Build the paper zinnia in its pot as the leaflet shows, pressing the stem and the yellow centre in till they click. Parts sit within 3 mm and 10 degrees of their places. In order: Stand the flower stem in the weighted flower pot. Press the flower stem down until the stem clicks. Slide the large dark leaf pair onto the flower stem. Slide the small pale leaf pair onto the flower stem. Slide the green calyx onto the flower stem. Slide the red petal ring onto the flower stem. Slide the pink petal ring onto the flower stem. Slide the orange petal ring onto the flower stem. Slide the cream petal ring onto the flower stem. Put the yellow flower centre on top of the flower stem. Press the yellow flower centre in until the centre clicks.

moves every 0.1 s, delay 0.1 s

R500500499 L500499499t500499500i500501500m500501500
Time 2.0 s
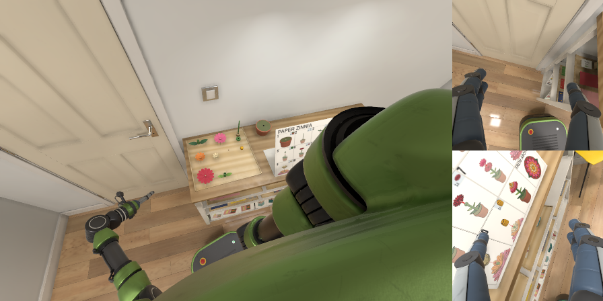C558 R609710344542563565562533429126t500425646i512574647m488574647e522650265 L387710314482579559592493537126t500575645i512426647m488426647e444652219

L500495499t500491500i500509500m500509500
L500487499t500488500i500512500m500512500
L500474499501499501500t500489500i500511500m500511500
L500459498502498502500t500489500i500511500m500511500
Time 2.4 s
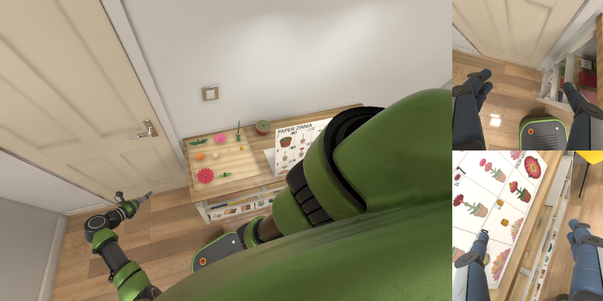C558 R609710344542563565562533429126t500425646i512574647m488574647e522650265 L387708314482579559592493538112t500565646i512436647m488436647e444652219

L500445498502497502500t500489500i500511500m500511500
R501499499 L500436498502496503500t500489500i500511500m500511500
L500431498503496503500t500489500i500511500m500511500
L500429497503495503500t500498500i500499500m500499500
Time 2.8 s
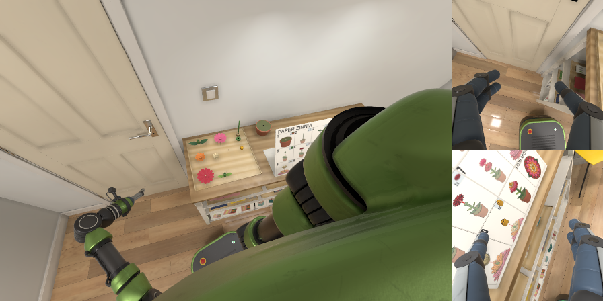C558 R609710344542563565562533429126t500425646i512574647m488574647e522650265 L387692314478577560591494540087t500552646i512449647m488449647e447652217

L499429497503495503500t500491500i500507500m500507500
L499428497504494504500t500497500i500504500m500504500
L499428497504494505500t500496500i500504500m500504500
L498428496505493505500t500497500i500502500m500502500
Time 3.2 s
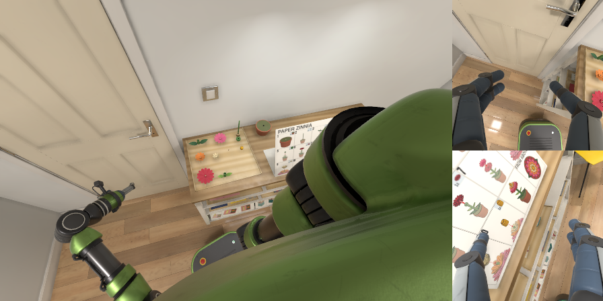C558 R609710344542563565562533429126t500425646i512574647m488574647e522650265 L386670314472574561589496545074t500546646i512455647m488455647e448652216

L498430496505492505500t500485498i500511499m500511499
L498434496505492505500t500499500i500502500m500502500
L499443496504493505500t500503500
L499456497503495504500
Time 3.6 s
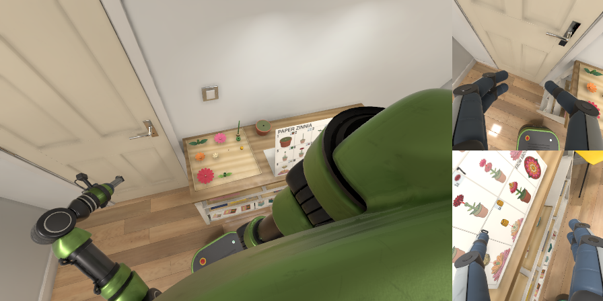C558 R609710344542563565562533429126t500425646i512574647m488574647e522650265 L385649313463570562585499552062t500539645i512460647m488460647e446652217

L500471497502497503500
hold
L500492499501499501500
L500497499
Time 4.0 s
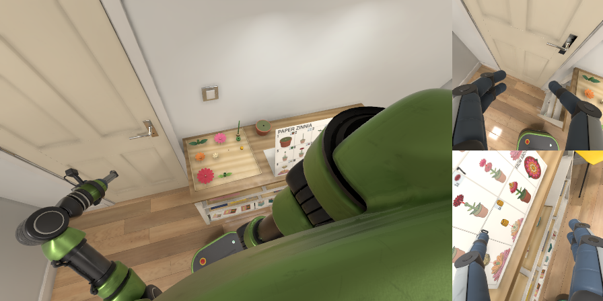C558 R609710344542563565562533429126t500425646i512574647m488574647e522650265 L385640312459567562583500555070t500544646i512457647m488457647e444652219

hold
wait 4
L501499498
hold
hold
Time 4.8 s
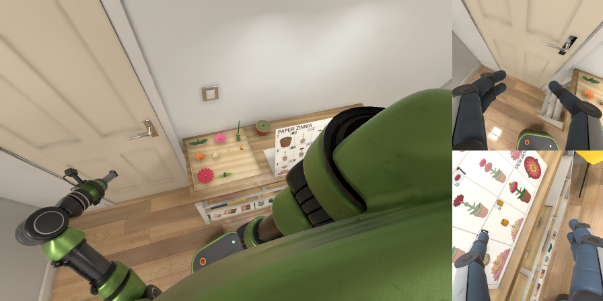C558 R609710344542563565562533429126t500425646i512574647m488574647e522650265 L385640312459567562583500556070t500544646i512457647m488457647e444652219

hold
hold
B500498499
B499492498
B499484495
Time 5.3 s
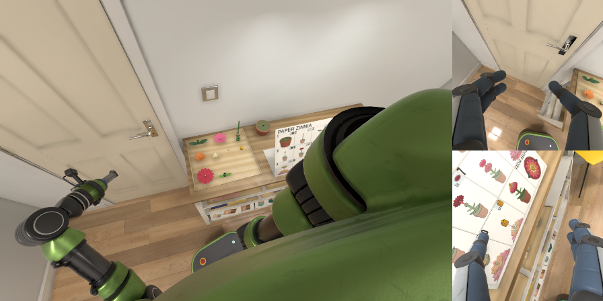C558 R609710344542563565562533429126t500425646i512574647m488574647e522650265 L385640312459567562583500555070t500544646i512457647m488457647e445652219

B498475492
L505498501 B497468489
B496460487
B496454486
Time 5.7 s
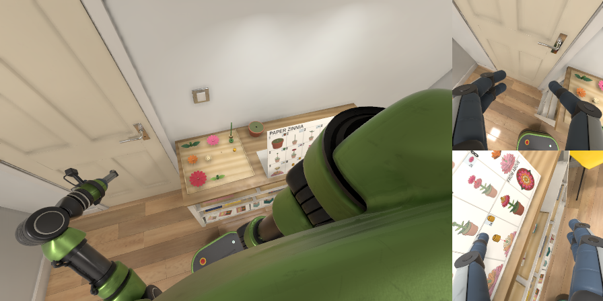C558 R613714344542563565562532429126t500425646i512574647m488574647e525654264 L389644311459567562583500555070t500544646i512457647m488457647e447656217

B495448484
B494443482
B493439480
B493436479
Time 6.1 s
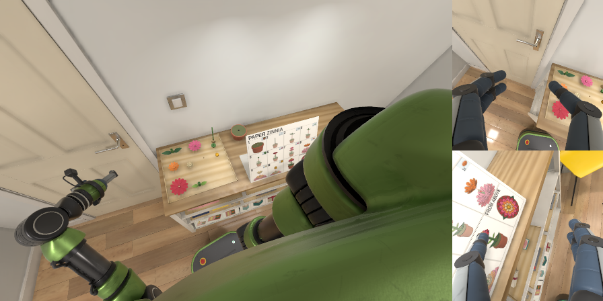C558 R614713342543563565561532428126t500425646i512574647m488574647e524652263 L390643313460567562584500555070t500544646i512457647m488457647e446655217

B493434479
B494432478
B493431478
B493432478
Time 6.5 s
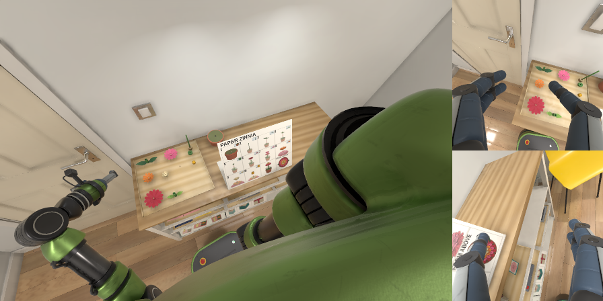C558 R611715342542563565562533429126t500425646i512574647m488574647e525654263 L387644310459567562583500556070t500544646i512457647m488457647e447657217

B493434479
B494437480
B494440481
B495445482
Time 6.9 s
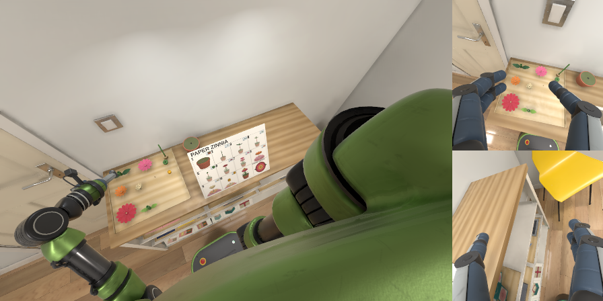C558 R612714341543563564561533428126t500425646i512574647m488574647e520653262 L387643312459567562584500554070t500544646i512457647m488457647e442655217

B495450483
B496457486
B496463488
B497471491
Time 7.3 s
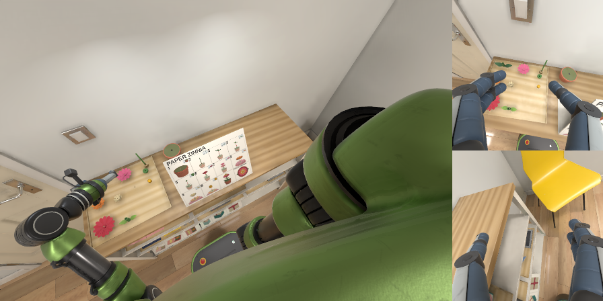C558 R611716343541564565562533429126t500425646i512574647m488574647e522654261 L387644309458567561583501556070t500544646i512457647m488457647e445657215

B498478493
B499486496
hold
hold
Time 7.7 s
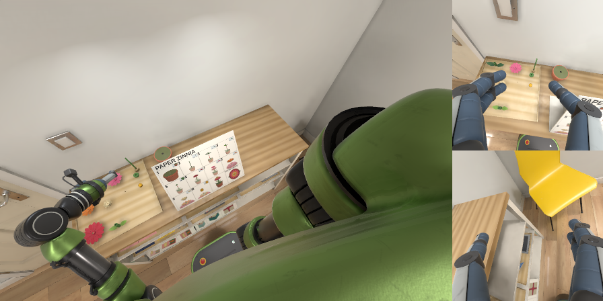C558 R609715338542563565562533428126t500425646i512574647m488574647e521654259 L385644307459567562583500555070t500544646i512457647m488457647e443657213

hold
hold
hold
hold
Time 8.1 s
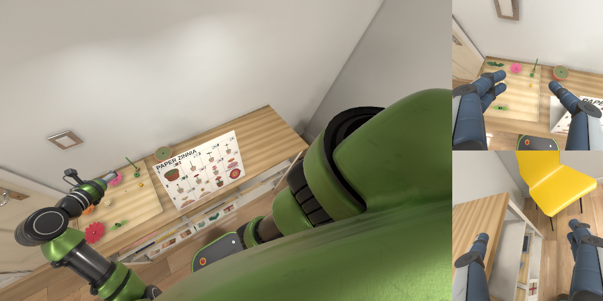C558 R610713343542563565562533429126t500425646i512574647m488574647e523653263 L386643310459567562583500556070t500544646i512457647m488457647e446655217

hold
hold
hold
hold
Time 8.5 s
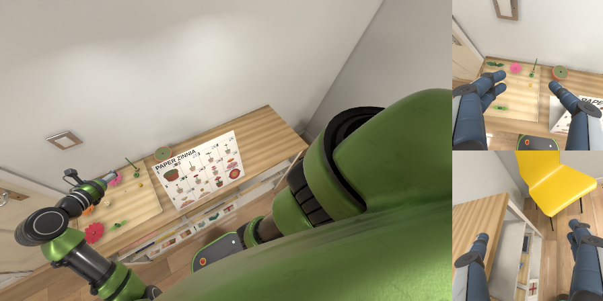C558 R609715339542563565562533428126t500425646i512574647m488574647e522654259 L385644307459567562583500555070t500544646i512457647m488457647e444657214

hold
R500503499e500503500 L500503499e500503500
R501509499e500510500 L501509499e500510500
R501518499e500518500 L501517499e500518500
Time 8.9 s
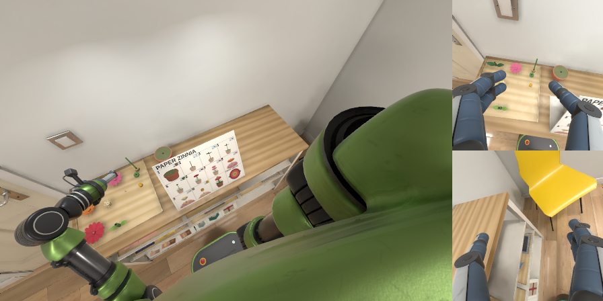C558 R610715339542563565562533428126t500425646i512574647m488574647e523654260 L385645307459567562583500555070t500544646i512457647m488457647e445657214

R501525499e501525500 L501525499e501524499
R500533499e502528501 L500532499e503528498
R500534500e502529501 L500534499e503529497
R500533500e501529500 L500533499e502529498
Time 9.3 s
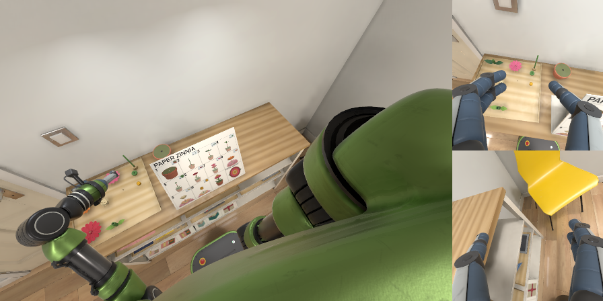C559 R613716338541563566563533429126t500425646i512574647m488574647e527654258 L389646303458567561583500556070t500544646i512457647m488457647e450656211

R500530500e500529500 L501530499e501529499
R500529499e500529500 L501529499e500529500
R500528499e500529500 L501529499e500529500
R500528499e500529500 L500528499e500529500
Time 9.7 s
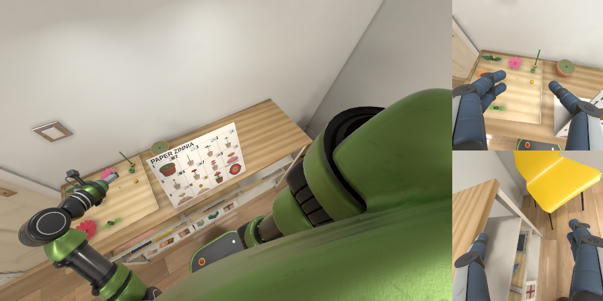C559 R609714338542563565562533429126t500425646i512574647m488574647e523651259 L385643305458567562583500556070t500544646i512457647m488457647e446653211

R500528499e500529500 L500528499e500529500
R501528499e500529500 L500528499e500529500
R501528499e500529500 L500527499e499529501
R501528499e500529500 L500528499e500529500
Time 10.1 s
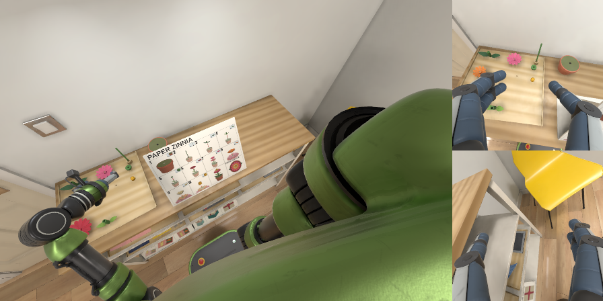C558 R608717343541563566563533429126t500425646i512574647m488574647e523654263 L384647308458567561583500556070t500544646i512457647m488457647e445656215

R500527499e500529500 L500527499e499529501
R500524499e498529499 L501524499e498529502
R500517499e497524499 L501517499e497525503
hold
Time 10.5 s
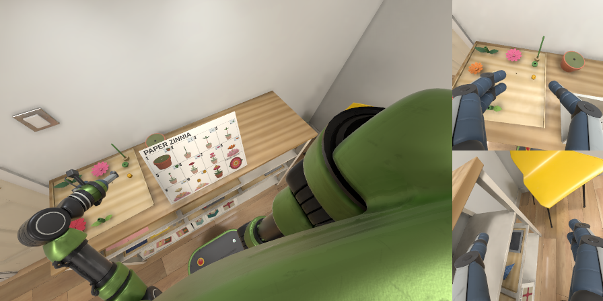C558 R610716344541563566563533429126t500425646i512574647m488574647e525653264 L387646309458567561583500556070t500544646i512457647m488457647e448655216

hold
hold
hold
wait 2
L500500499
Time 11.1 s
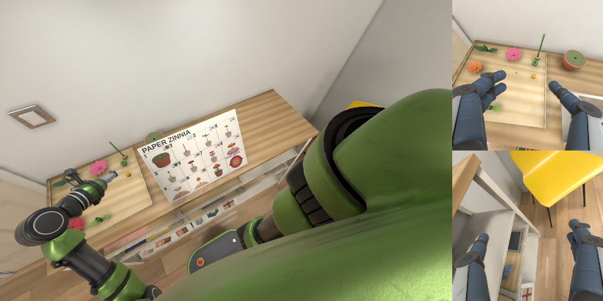C559 R610716340542563565562533429126t500425646i512574647m488574647e523656261 L386646308459567562583500555070t500544646i512457647m488457647e445658215

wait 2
L499500503502501501500t500492500i500508500m500508500
L497500508505502503500t500488500i500512500m500512500
L494501517510503505500t500488500i500512500m500512500
L491501524514505507500t500488500i500512500m500512500
L488503530517506509500t500498499i500501499m500501499
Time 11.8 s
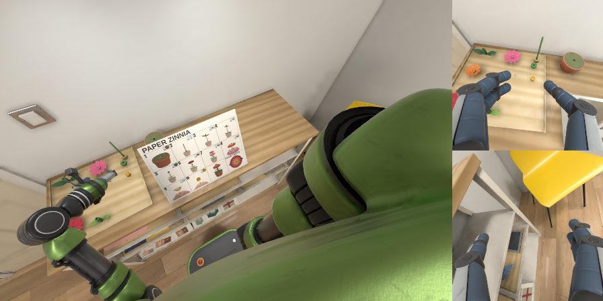C559 R610716340542563565562533429126t500425646i512574647m488574647e523656261 L385646311458563565584500554050t500534646i512467647m488467647e446658215

L486505534519507510500t500493498i500506498m500506498
R500500500 L485511536520507510500t500496500i500504500m500504500
L485517538521507511500
L485525538521507511500t500497501i500504501m500504501
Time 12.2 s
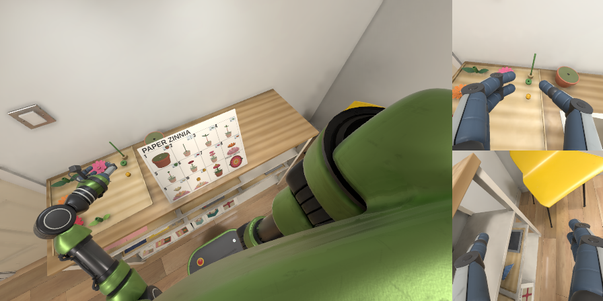C559 R610716340542563565562533429126t500425646i512574647m488574647e523656261 L381647321458546578588498548036t500526645i512473646m488473646e446658215

L485533538521507511500t500496499i500503499m500503499
L485540537521507511500t500488496i500510497m500510497
L485543538520507510500t500497499i500503499m500503499
L485541537517505508500t500494498i500505499m500505499
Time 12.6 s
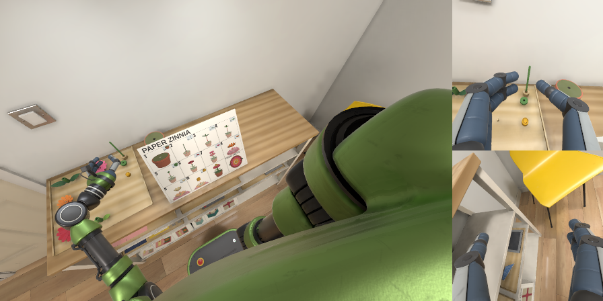C559 R610717341542563565562533429126t500425646i512574647m488574647e523656261 L377654332461526588591499541028t500523645i512477646m488477646e443658218

L485537536513504506500t500506503i500497502m500497502
L488529531t500505502
L491521524
L495512515
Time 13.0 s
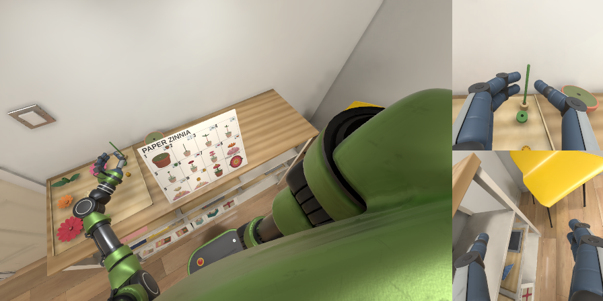C559 R610717341542563565562533429126t500425646i512574647m488574647e523656261 L373666344465507593593499536022t500519645i512481646m488481646e436657225

L497506507500500501500i500499500m500499500
L499501502
hold
hold
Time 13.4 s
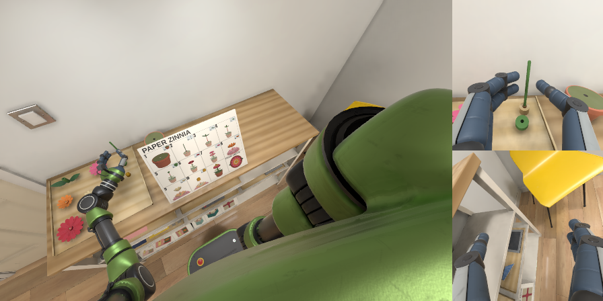C559 R610717340542563565562533429126t500425646i512574647m488574647e523656261 L371670349465504594594500535027t500523645i512478647m488478647e433656229

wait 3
L499500505t500495500i500505500m500505500
L496500512
L494501519t500498499i500502499m500502499
L493501522t500492497i500507498m500507498
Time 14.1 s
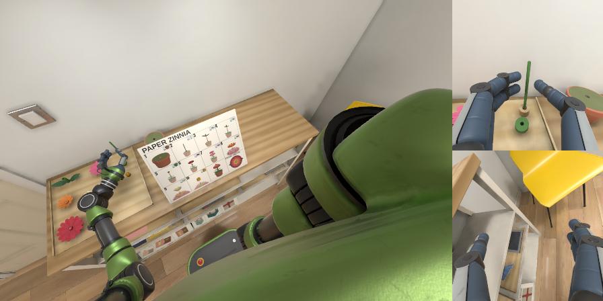C559 R610717341542563565562533429126t500425646i512574647m488574647e523656261 L370670351465504594594500535021t500519645i512481647m488481647e432656230

L493501520t500497499i500503499m500503499
L494501517t500492498i500507499m500507499
L495501512t500490496i500509497m500509497
L497500509t500504502i500498501m500498501
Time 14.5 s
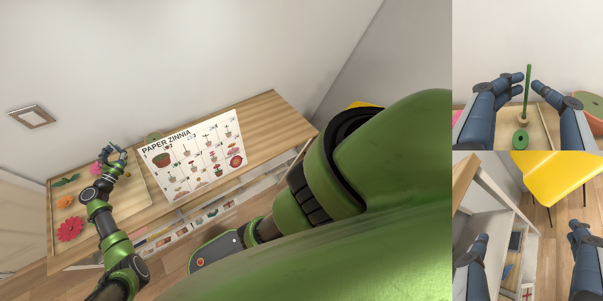C559 R610717340542563565562533429126t500425646i512574647m488574647e523656261 L368671358465504594594500535008t500512643i512487645m488487645e428655235

L498500505t500507503
hold
hold
hold
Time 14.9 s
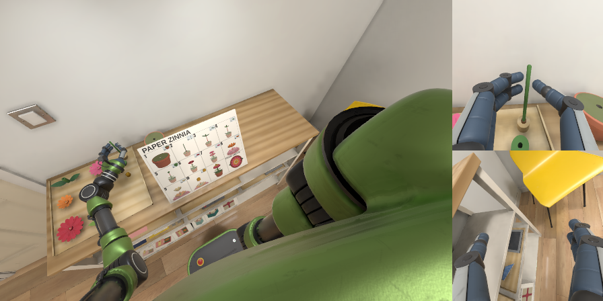C559 R610717340542563565562533429126t500425646i512574647m488574647e523656261 L367671360465504594594500535015t500517645i512485646m488485646e426654237

hold
Li500499500m500499500
Lt500495500i500504500m500504500
hold
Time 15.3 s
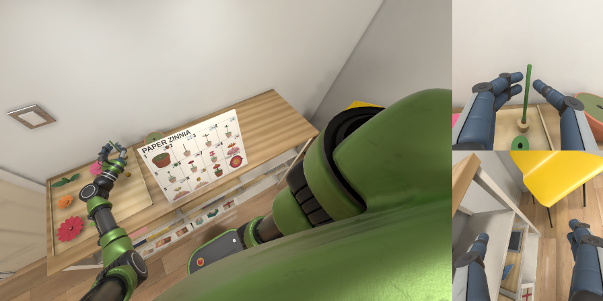C559 R610717340542563565562533429126t500425646i512574647m488574647e523656261 L367671360465504594594500535016t500517645i512484646m488484646e426654237

Lt500495500i500504500m500504500
Lt500495500i500505500m500505500
Lt500495500
Lt500495500i500505500m500505500
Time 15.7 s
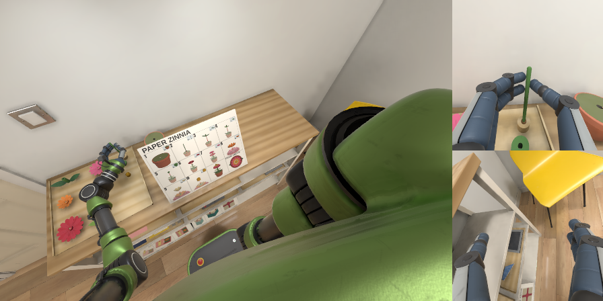C559 R610717340542563565562533429126t500425646i512574647m488574647e523656261 L367671360465504594594500535004t500511645i512489646m488489646e426654237

Lt500495500i500505500m500505500
Li500505500m500505500
Lt500497499i500502499m500502499
Lt500496499i500502499m500503499
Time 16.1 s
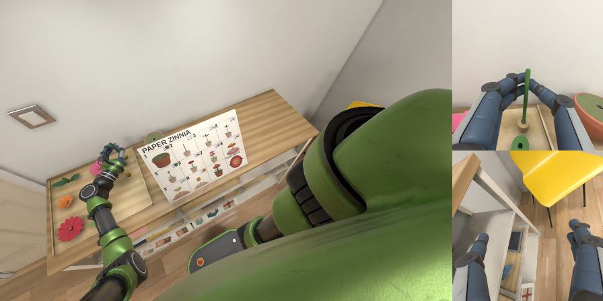C559 R610717340542563565562533429126t500425646i512574647m488574647e523656261 L367671360465504594594500535000t500506646i512494647m488494647e426654237

Li500502499
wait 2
Lt500498499m500502499
Lt500499500i500501500m500501500
Lt500501500i500499500m500499500
Lt500502500i500498500m500498500
Lt500504500i500496500m500496500
Lt500505500i500495500m500495500
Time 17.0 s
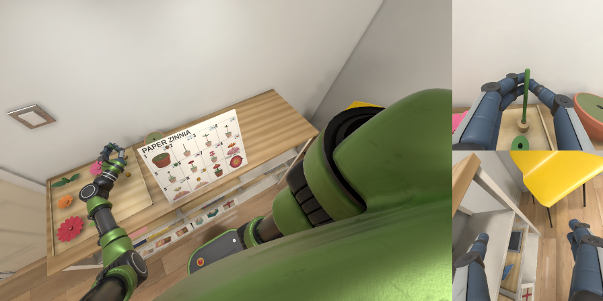C559 R610717340542563565562533429126t500425646i512574647m488574647e523656261 L367671360465504594594500535000t500506646i512494646m488493647e426654237

Lt500511500i500490500m500491500
Li500493500
Li500495500
hold
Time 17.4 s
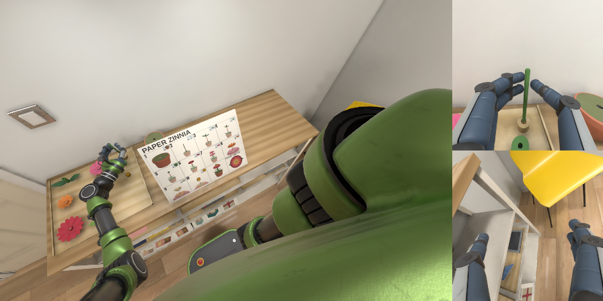C559 R610717340542563565562533429126t500425646i512574647m488574647e523656261 L367671360465504594594500535009t500513646i512487646m488487647e426654237

Li500499500
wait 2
L501499497503500500500
L501500495505500500500
L502500493507500500500
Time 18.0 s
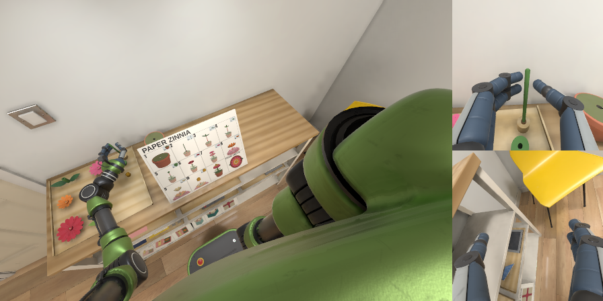C559 R610717340542563565562533429126t500425646i512574647m488574647e523656261 L367671359465503594594500535017t500517646i512484646m488483647e426654237

L502500493507500501500
L501500495506500501500
hold
hold
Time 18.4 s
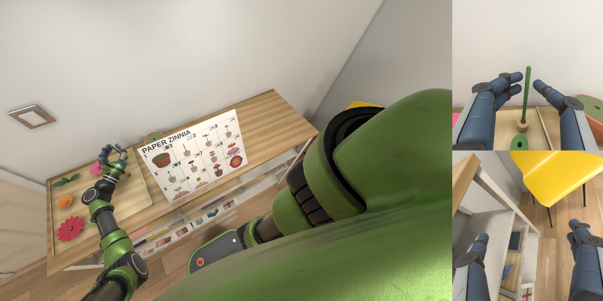C559 R610717340542563565562533429126t500425646i512574647m488574647e523656261 L368671358465497594594498535017t500517646i512484646m488483647e427654236

hold
hold
L501499499
hold
hold
L501499499
hold
L501499499
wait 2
Lt500494500i500505500m500506500
hold
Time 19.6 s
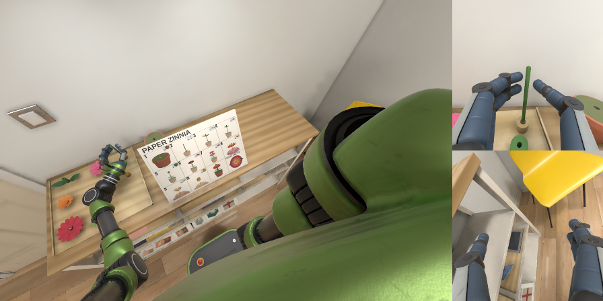C559 R610717340542563565562533429126t500425646i512574647m488574647e523656261 L368671358465496594594498535017t500517646i512484646m488483647e426654236

Lt500494500
Lt500494500i500505500m500506500
Lt500494500i500505500m500506500
Lt500499500i500505500m500501500
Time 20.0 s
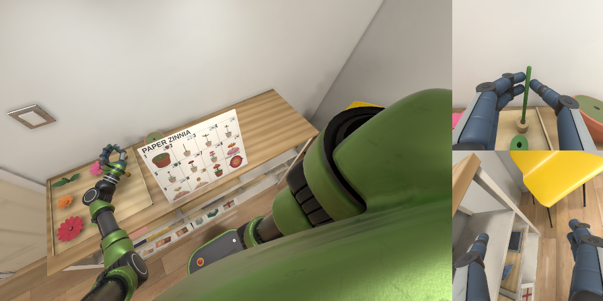C559 R610717340542563565562533429126t500425646i512574647m488574647e523656261 L368671358465496594594498535005t500511646i512489647m488489647e427654236

Lt500497498i500502499m500503498
Lt500495497m500504497
Lm500504498
hold
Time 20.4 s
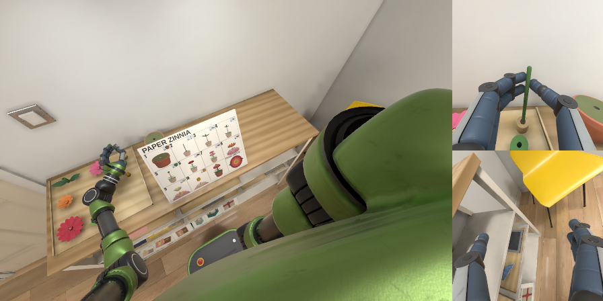C559 R610717340542563565562533429126t500425646i512574647m488574647e523656261 L368671358465496594594498535003t500510646i512490647m488490647e427654236

Lt500496499i500502499
hold
hold
L501493499
L501486499
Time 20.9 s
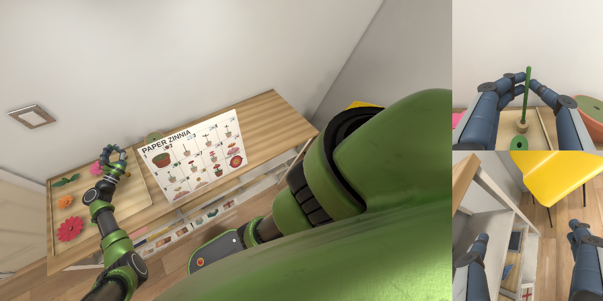C559 R610717340542563565562533429126t500425646i512574647m488574647e523656261 L368671358465496594594498535003t500509646i512490647m488490647e426654236

L503477500500501500500
L507472503499503500500
L518469510499508500500
L530469518498514500500
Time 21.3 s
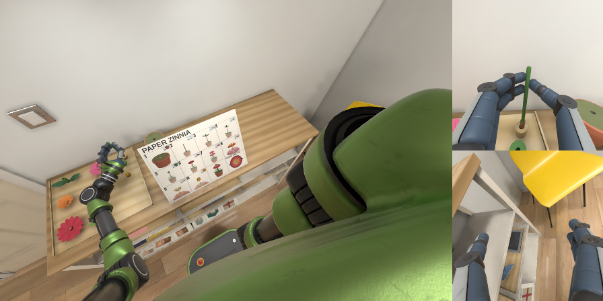C559 R610717340542563565562533429126t500425646i512574647m488574647e523656261 L368666358466496594594498534002t500509646i512490647m488490647e427654236

L542472525497518500500
L550476530497521500500
L555481533496522500500
L556486533496523500500
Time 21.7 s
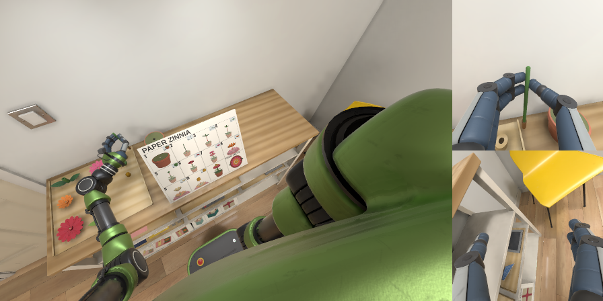C559 R610717340542563565562533428126t500425646i512574647m488574647e523656261 L379658365481499598598499519002t500509646i512490647m488490647e426653239

L555491532496522501500
L551496530497521501500
L542499524498517500500
L531500518498513500500
